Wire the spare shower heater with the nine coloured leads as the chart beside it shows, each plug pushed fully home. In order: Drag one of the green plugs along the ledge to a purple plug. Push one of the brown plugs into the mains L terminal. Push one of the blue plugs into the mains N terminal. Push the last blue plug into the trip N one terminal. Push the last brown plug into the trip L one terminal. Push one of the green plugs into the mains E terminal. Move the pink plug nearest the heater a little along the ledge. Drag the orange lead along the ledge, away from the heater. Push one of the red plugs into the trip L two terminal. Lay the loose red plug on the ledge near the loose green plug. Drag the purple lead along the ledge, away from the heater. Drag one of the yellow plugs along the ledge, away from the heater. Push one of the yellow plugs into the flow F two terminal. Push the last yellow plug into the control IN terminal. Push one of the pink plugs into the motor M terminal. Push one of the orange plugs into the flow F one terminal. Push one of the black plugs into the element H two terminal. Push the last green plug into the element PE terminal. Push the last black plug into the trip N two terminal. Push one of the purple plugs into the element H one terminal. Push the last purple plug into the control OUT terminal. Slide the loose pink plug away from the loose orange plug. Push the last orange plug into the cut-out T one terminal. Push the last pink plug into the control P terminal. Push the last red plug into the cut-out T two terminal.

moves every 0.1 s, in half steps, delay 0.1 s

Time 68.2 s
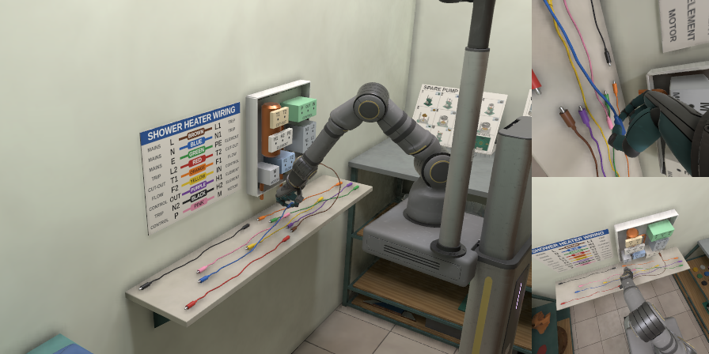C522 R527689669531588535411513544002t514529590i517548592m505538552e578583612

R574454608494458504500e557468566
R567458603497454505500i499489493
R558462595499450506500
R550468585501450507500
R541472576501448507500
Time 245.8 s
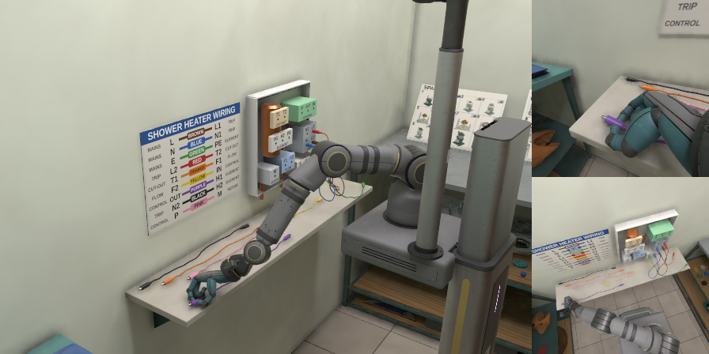C522 R456708547461573444418500558002t517526590i516545593m506538553e545619584

hold
hold
hold
hold
R498498504
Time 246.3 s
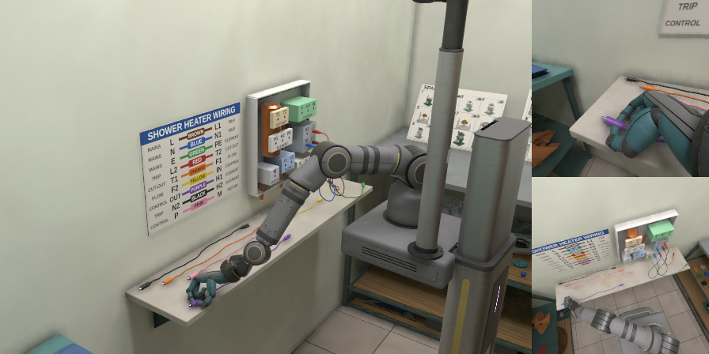C522 R456708547461573444418500558003t516526591i516545593m506538553e545619584

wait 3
R501500503
hold
hold
Rt499505498i501494497
Rt500502499i501498499
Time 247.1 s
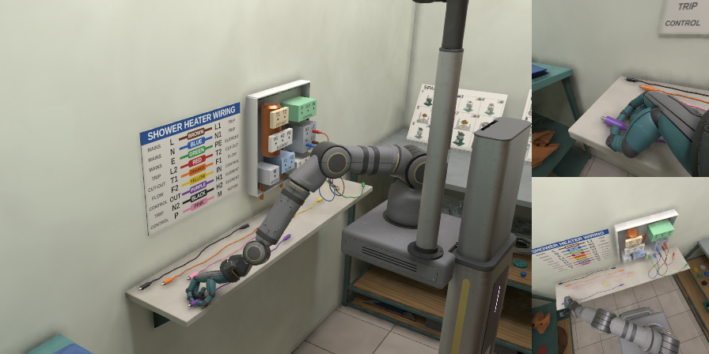C522 R456708547461573444418500558003t516526591i516545593m506538553e545619584

Rt500499500i500501500
Ri500501500
Rt500498500i499502500
Rt500497500i499502500
Rt500494500i499508500m500500502
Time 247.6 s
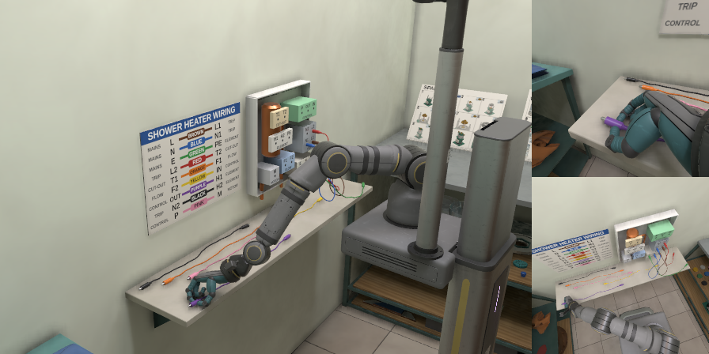C522 R456708547461573444418500558006t516524591i515546593m506538553e545619584

Rt498492500i498513499m500499505
Rt498496499i498514498m500498506
Rt499501499i499511498m500499506
Rt499504500i499507499m500500505
Rt500505500i500499501m500501504
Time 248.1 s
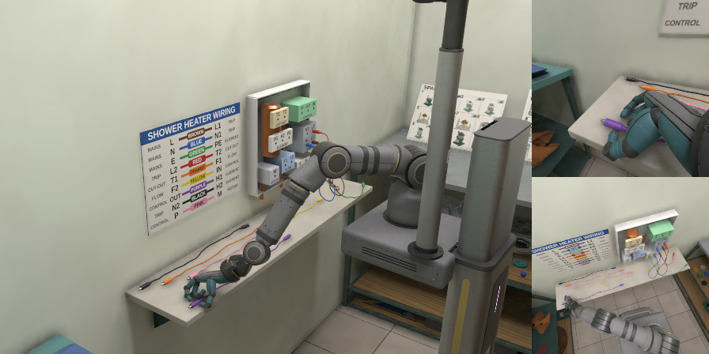C522 R456709548461573444418500558018t515518590i514561590m506536559e545619584

Rt499502499i500497500m500501502
Rt500504498i501493499m500500498
Rt500504499i501494499
Ri501495499m500500497
Rt500505499i501495499m500500497
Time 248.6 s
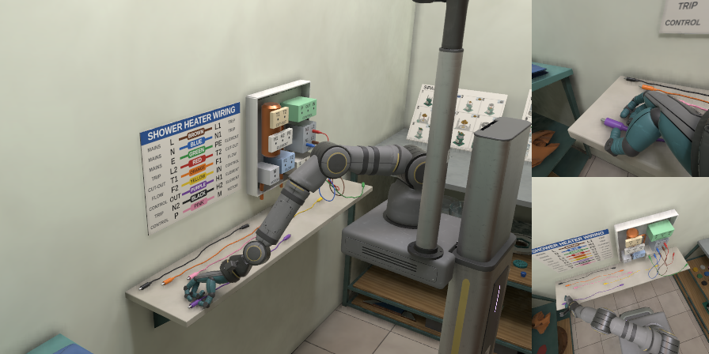C522 R456709547461573444418500558010t515524589i515556590m506536560e545619584

Rt501506499i501495499
Rt500497501i499503502m500500504
hold
Rt499494502
hold
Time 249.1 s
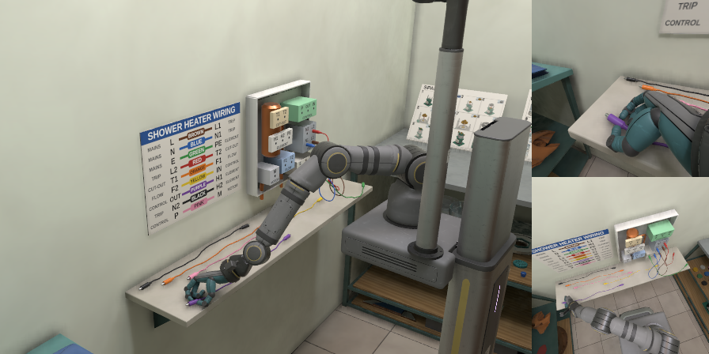C522 R456709548461573444418500558010t515524590i514556591m506536562e545619584

hold
R512480517501502503500
R522462536
R540450567502504505500
R557452591501506507500
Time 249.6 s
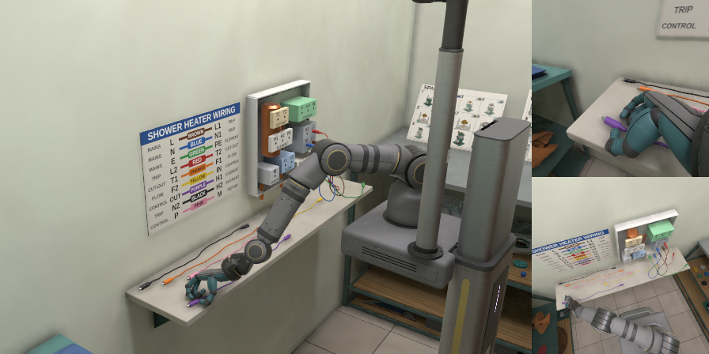C522 R457705550460573445419499558012t514522591i514557591m506537562e546613587

R568462610501506507500
R575470620501506507500
R575478627
R575482631501504503500
R576486634
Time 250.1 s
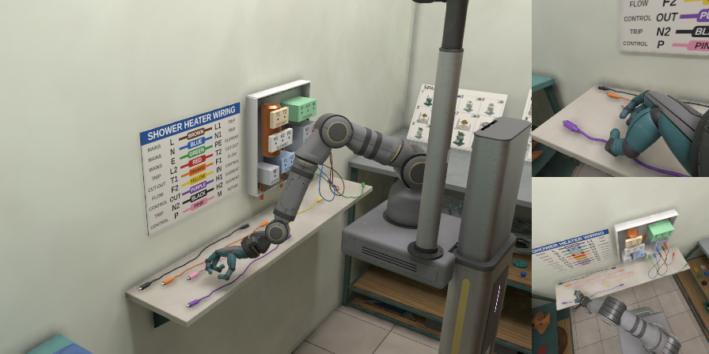C522 R470699572454572448421495561013t514522591i514557591m506537563e549600602

R576490634
R575492633498502499500e531466576
R572492634e535472573
R571494636496502498500e538474572
R571494636497502496500e540478573
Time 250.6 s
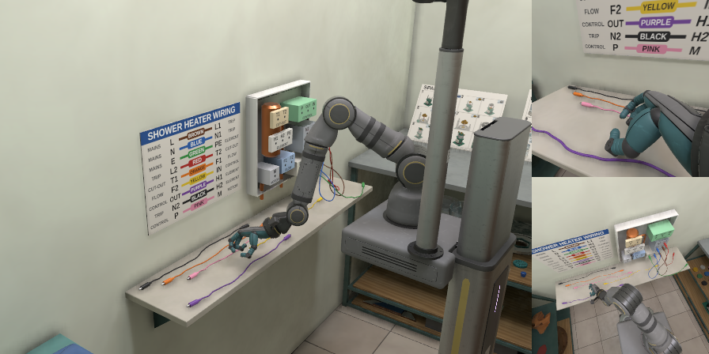C522 R484697598453572448422494563013t514522591i514557591m506537563e555593617

R571496636
R568498632498502495500
R564502623498500495500
R555506610499500493500
R542516586498500495500
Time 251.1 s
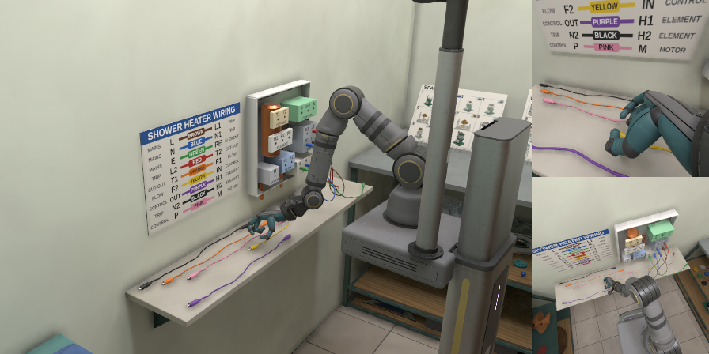C522 R497696624455572448423497564013t514522591i514557591m506537563e563590631

R527524563498500495500
R515522537
hold
R503506508
hold
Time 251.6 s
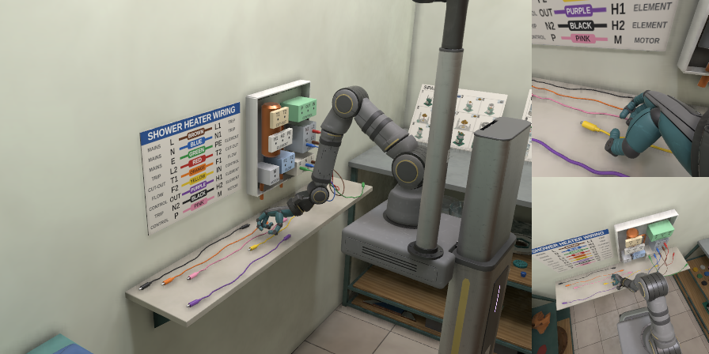C522 R502700634457573447423500563013t514522591i514557591m506537563e564593635

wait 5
R501500498
hold
hold
hold
hold
R492504489500502500500
R480510477500504500500
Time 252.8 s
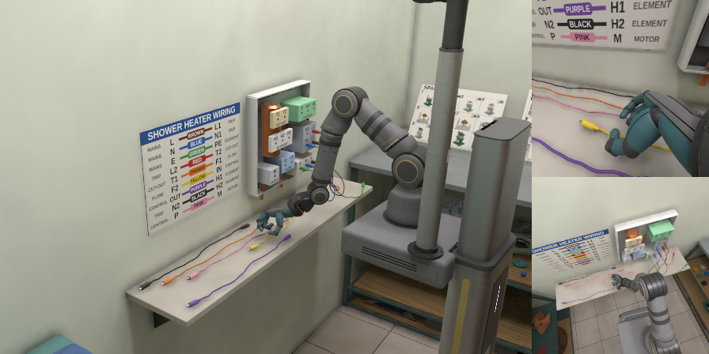C522 R502700633457573447423500564013t514522591i514557591m506537563e564593635

R466518461500506500500
R457522452500506500500
R457526452500506500500
R465528458500506500500
R477528471
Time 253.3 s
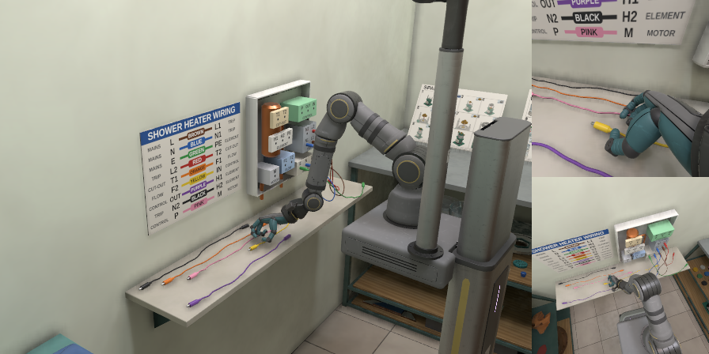C522 R495704626455573449425500566013t514522591i514557591m506537563e558597631

R487524482
R493520492
R496514498
hold
hold
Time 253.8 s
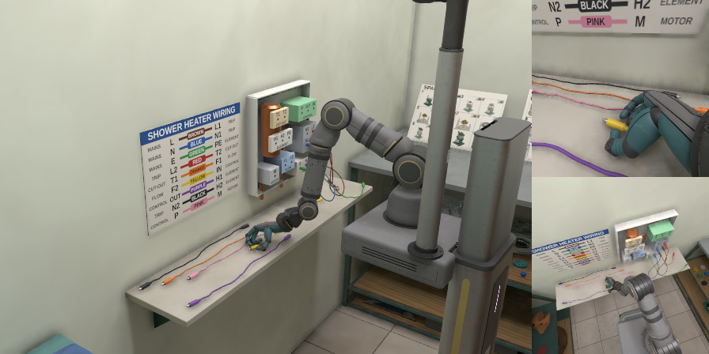C522 R493708623454573449426500567013t514522591i514557591m506537563e555601630

hold
Rt500503500i500497500
Rt500505500i500495500
hold
Ri501495500
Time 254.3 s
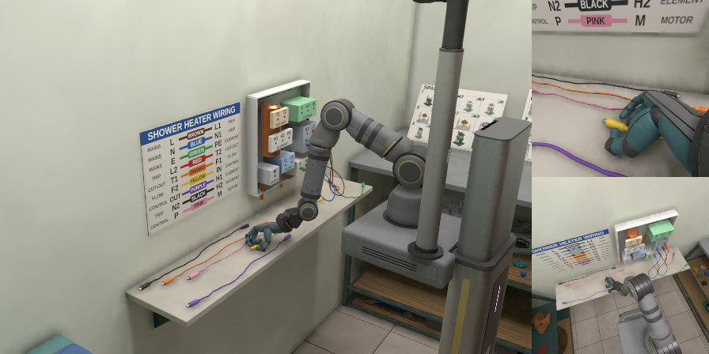C522 R493709623454573449426500567009t515524591i515554591m506537562e555601630

Ri500495500
Rt499497500
Ri500495500
Rt499499500i500499500
Rt500505498i501496498m500500499
